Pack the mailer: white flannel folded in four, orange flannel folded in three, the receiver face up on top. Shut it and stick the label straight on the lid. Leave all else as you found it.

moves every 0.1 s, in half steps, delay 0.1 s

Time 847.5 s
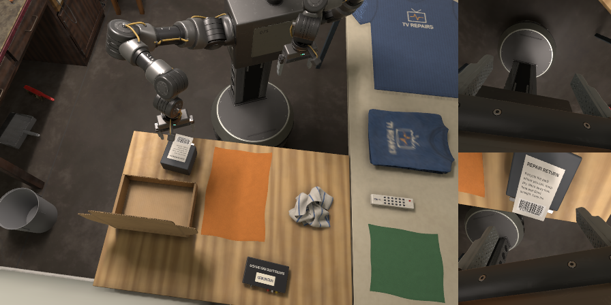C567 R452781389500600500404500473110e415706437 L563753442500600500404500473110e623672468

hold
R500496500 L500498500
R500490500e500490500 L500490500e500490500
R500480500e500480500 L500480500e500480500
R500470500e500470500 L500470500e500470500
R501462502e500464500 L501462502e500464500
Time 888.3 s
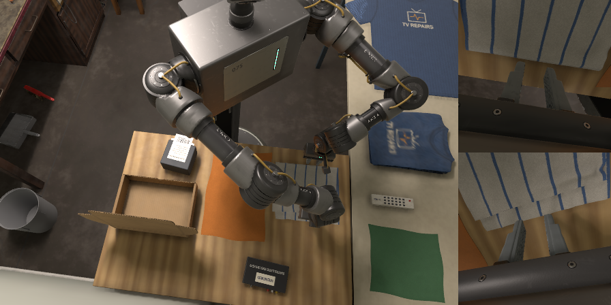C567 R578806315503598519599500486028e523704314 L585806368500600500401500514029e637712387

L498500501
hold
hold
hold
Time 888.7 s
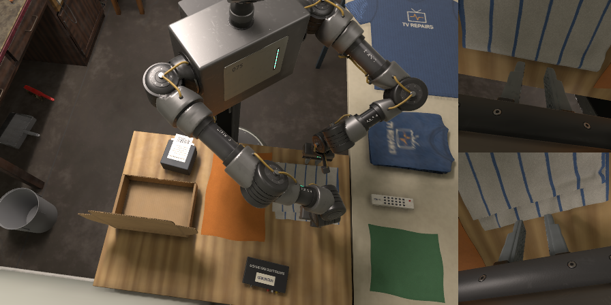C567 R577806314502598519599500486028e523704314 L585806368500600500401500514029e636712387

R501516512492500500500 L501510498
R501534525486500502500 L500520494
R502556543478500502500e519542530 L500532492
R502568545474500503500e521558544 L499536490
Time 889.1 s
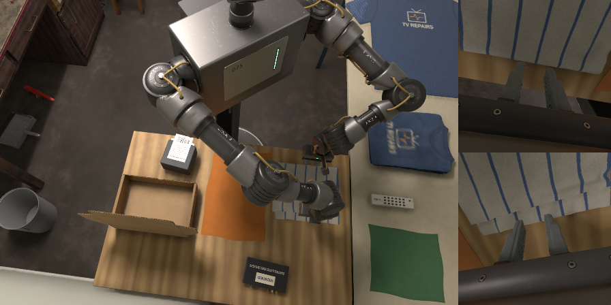C567 R578812319501599510599500486028e525708317 L585810367500600500401500514029e636715388

R502566537480500502500e517562543 L498528494
R501554518488500501500e511550538 L499514496
R499538504e505536526
R498522501498500501472e502522514
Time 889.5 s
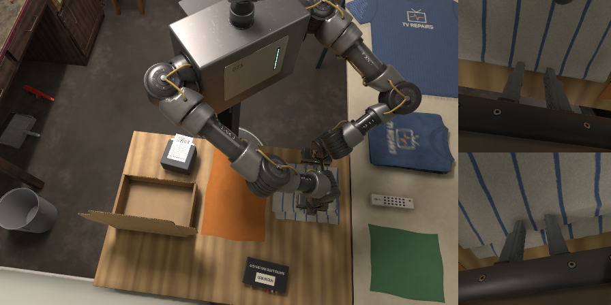C567 R578824324500600500599500486028e528719325 L585814366500600500401500514029e635717388

hold
hold
hold
hold
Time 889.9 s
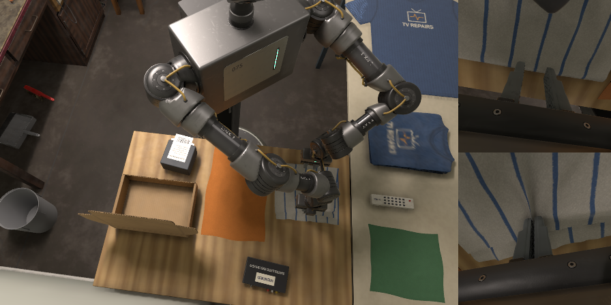C567 R578824324500600500599500486002e528719325 L585813366500600500401500514029e635717388

hold
hold
hold
hold
R500504500
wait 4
R501498496
R502494491
R503494482
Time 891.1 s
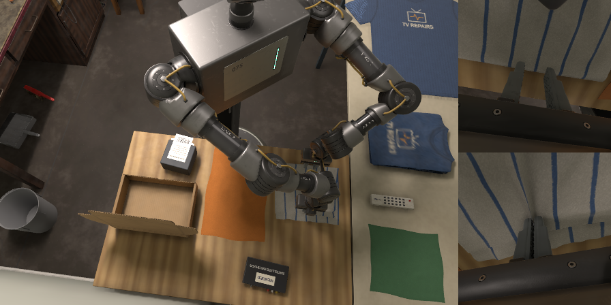C567 R578824323500600500599500486002e528719325 L585814366500600500401500514029e635717388

R504496478
R503500480
R502504487500500500526
hold
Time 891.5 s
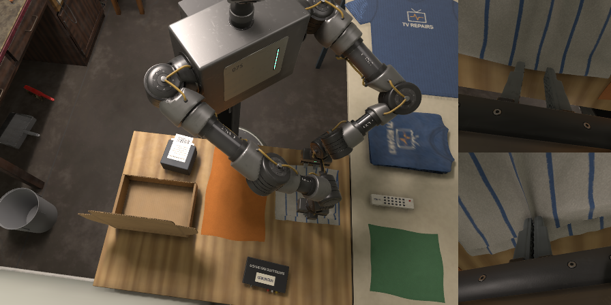C567 R579824319500600500599500486004e528719326 L585813366500600500401500514029e635717388

hold
hold
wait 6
R500498500
R499486498502500499500
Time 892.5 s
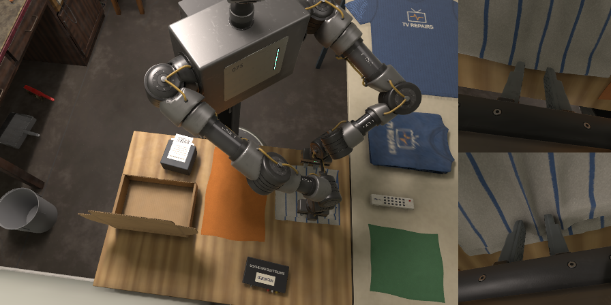C567 R579824319500600500599500486028e528720326 L585814366500600500401500514029e635717388

R499474496504500499500
R497470490512500499500
R499474488520498496500
R498482486520500496500
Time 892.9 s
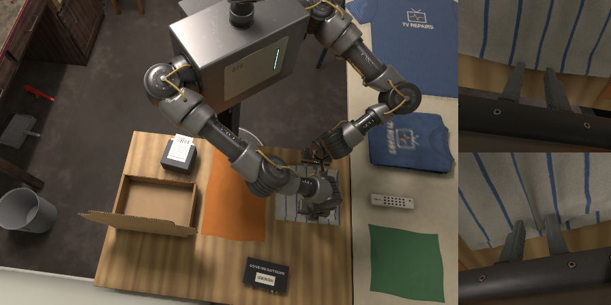C567 R579819318501600506599500486028e526716322 L585814366500600500401500514029e635717388

R497490490518500497500
R499496496
hold
hold
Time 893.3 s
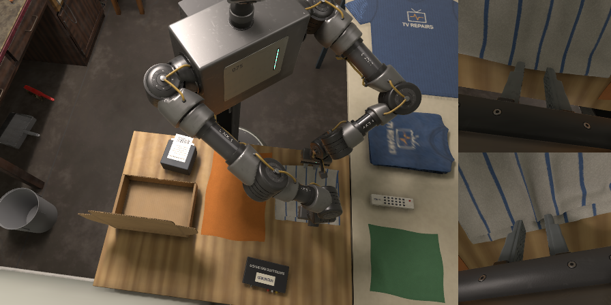C567 R578817316502599515599500486028e526716321 L585814366500600500401500514029e635717388

hold
hold
R503508497500496500500 L498516501500496500500
R507516496500492500500 L497536503500492500500
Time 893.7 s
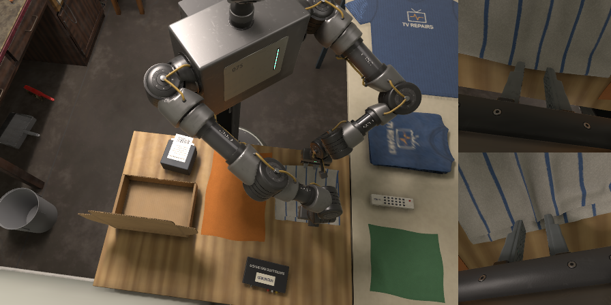C567 R579818315502599515599500487028e526717322 L585814366500600500401500513029e635718388

R508528498501492502500 L497550503500492500500
R506536498500494500500 L499550502500494500500
R504532501 L501538502
R499520498500500500472 L498520501500498500472
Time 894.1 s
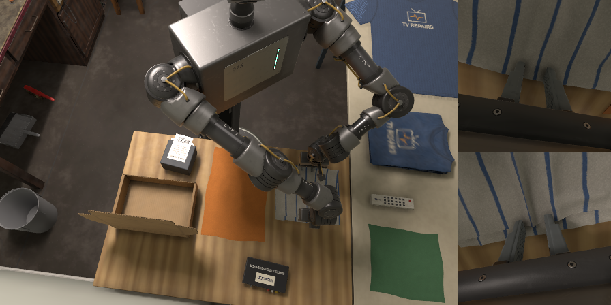C567 R580824315501599516600500492028e530723332 L584824366500600500400500509029e632725389

R499508498500500500500 L498508499
R498508501
hold
hold
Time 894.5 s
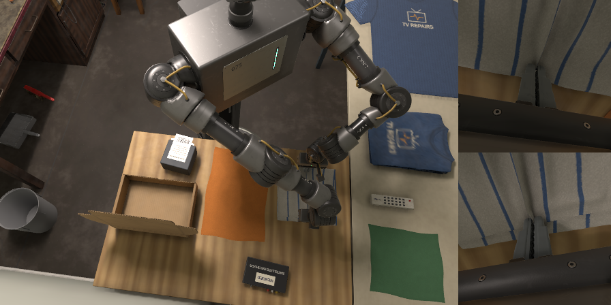C567 R580824315501599516600500492002e531724333 L584824366500600500400500508002e632725389

hold
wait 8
R500504500 L502502499
R500496500 L502494499
R498484501 L502480499
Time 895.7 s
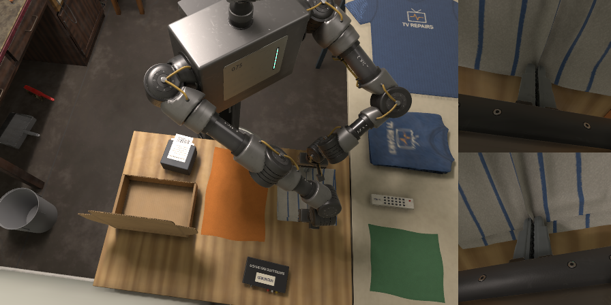C567 R580824315501599516600500492002e531724333 L584824366500600500400500508002e632725389

R496468499 L498464501e505472490
R492446500 L494446502e506460486
R490432501 L490434503e505454482
R488420501 L488424501
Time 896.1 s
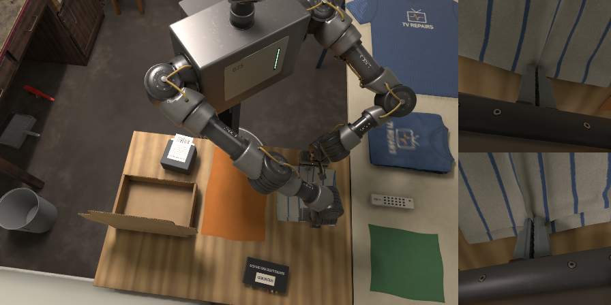C567 R579816315501599516600500492002e526715321 L584816366500600500400500508002e634718387

R484414502 L486416502e500432471
R480408502 L482410501e493412460
R478406502 L478408504e486402458
R476410503 L475412507e481404462
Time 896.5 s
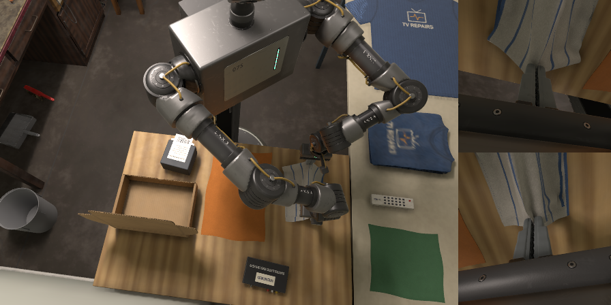C567 R576799315502599515600500492002e519702309 L580799366500600499400500508002e633702380

R476414503 L477414507e479412471
R478426502 L479428506e484432480
R482438501 L482440503
R486458502 L487460504e487460489
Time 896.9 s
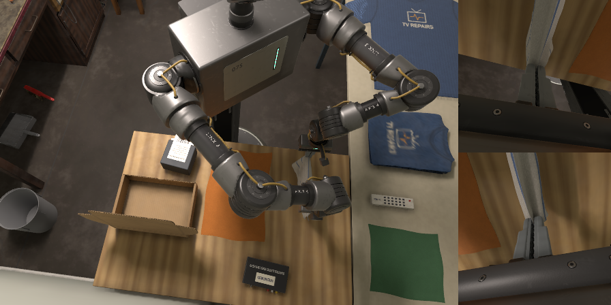C567 R572783316502599516600499492002e513692303 L576783368500600500400500508002e630687376

R490472501 L492472502e487462491
R494488500 L496488501
hold
hold
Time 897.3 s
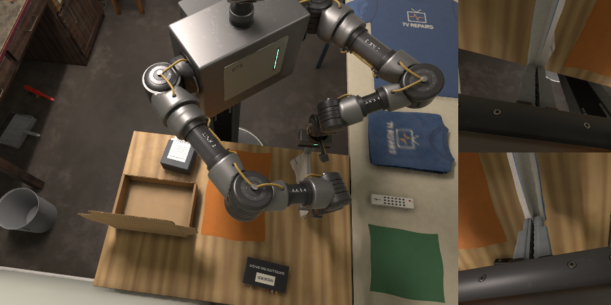C567 R570778316501599516600500492002e511689302 L574778368500600500400500508002e628682375

hold
hold
hold
hold
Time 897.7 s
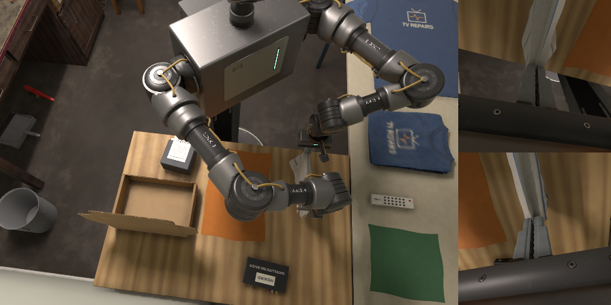C567 R570778316501599516600500492002e511689302 L574778368500600500400500508002e628682375

hold
hold
hold
R493496496498504501500 L499494496500504500500
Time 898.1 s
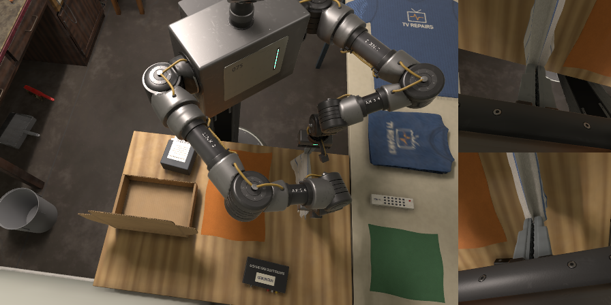C567 R570778316501599516600500492002e511689302 L574778368500600500400500508002e628682375

R483490490498508499500 L497490488499508498500
R470482482495512497500e463480473 L492482479499514496500
R460476476495516497500e454468470 L489478470499518496500
R445472468493524498500e441462467 L486472458496524495500
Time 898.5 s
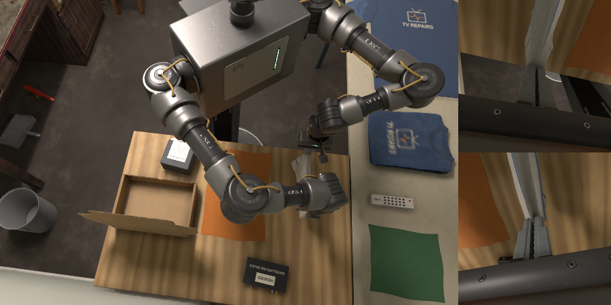C567 R566775314503599513599499485002e505686297 L574775365501600499401501515002e626679373

R433470463493532498500e422466460 L485468448496530493500
R419468457491538496500 L482468437496536493500e455458475
R410468453488542495500 L479468425495542491500e444444472
R403476451486544496500 L474476418495544491500e435450471
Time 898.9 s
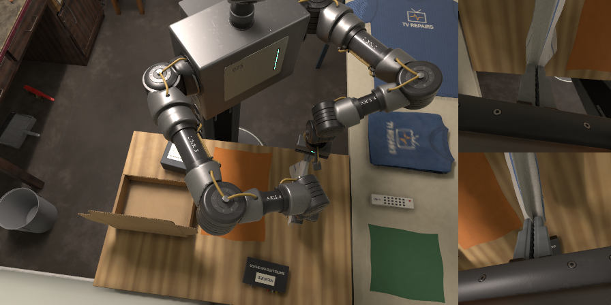C567 R552769306508599506593495463002e487680289 L571769353505600496407506537002e617671368

R403484453489544497500 L472484417495544491500
R411490457489544497500 L474490416495542491500
R423496464489538497500e426476490 L479496425493538491500
R435498471491532496500e443476496 L482498437494532493500
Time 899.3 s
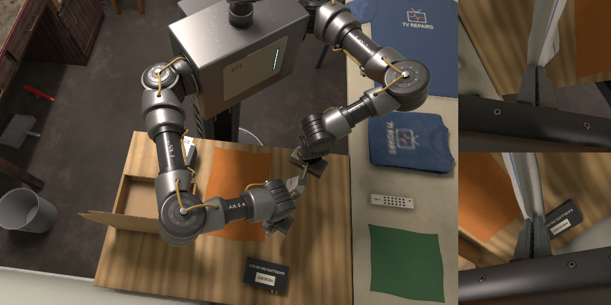C567 R533766297511599495577488437002e468677285 L565766337510599491423513562002e605667363

R448498478493526498500 L486498450496526495500
R463500486496520499500 L488500464497518497500
R474500491496512501500 L491502476498512499500
R488500495498506501500 L497502488499506498500
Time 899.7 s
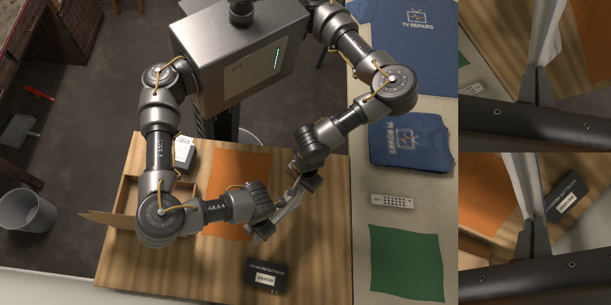C567 R523766292512599488565483426002e461676285 L562766327511599487435517574002e600667360

hold
R500500500
hold
hold
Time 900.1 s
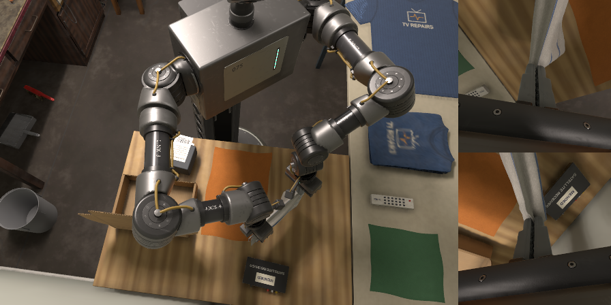C567 R522766292511599487564483425002e460676285 L562766326511598487436518575002e599667360

hold
L500500500
hold
B498500495
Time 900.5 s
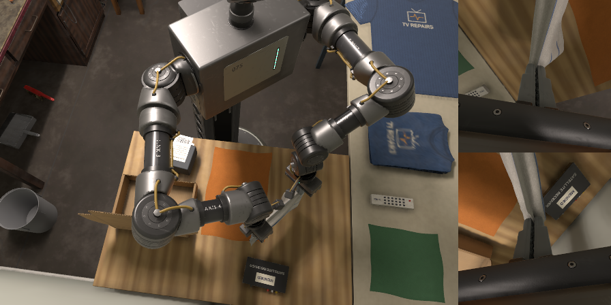C567 R522766292512599488564483425002e460676285 L561766326512598487436518575002e599667360

B496500486
B492500474
B488500463
R494498500 L494498502 B485501453
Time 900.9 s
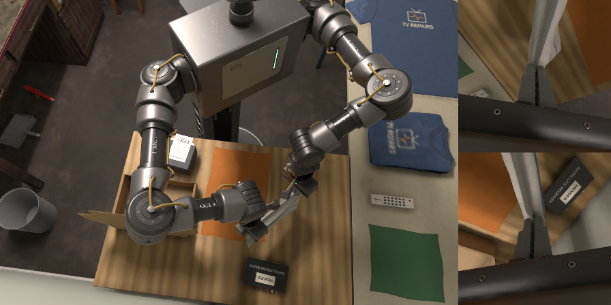C567 R514766293510599487560483422002e449676290 L556766325510599486440517578002e593667357

R494498502498502501500 B483501444
R496498501 L496498501500502500500 B480501436
B477501430
R499498502 B476502426
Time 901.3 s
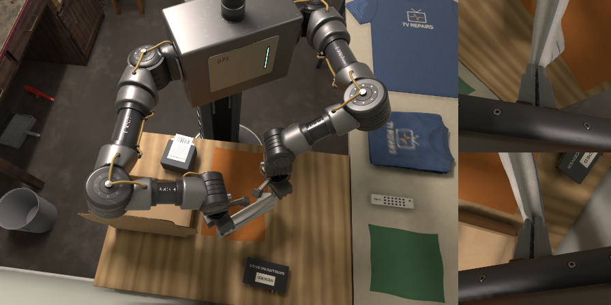C567 R487766300508599485546483413002e422676310 L533766324508599485455517588002e575667349

B475502421
B474502419
R498500501 B474502419
B474502420
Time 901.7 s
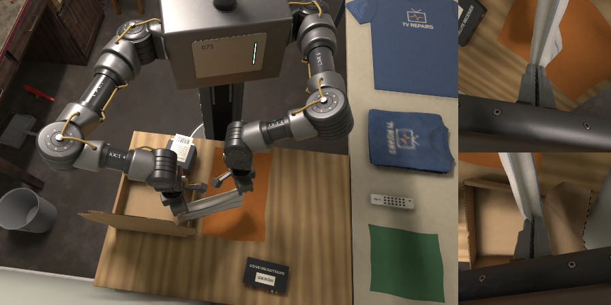C567 R453766317504599483524483405002e392676342 L503766330504598483476517596002e550667344

B475502423
B477502428
R502498501 B479501434
R504500499500500500500 B480501441
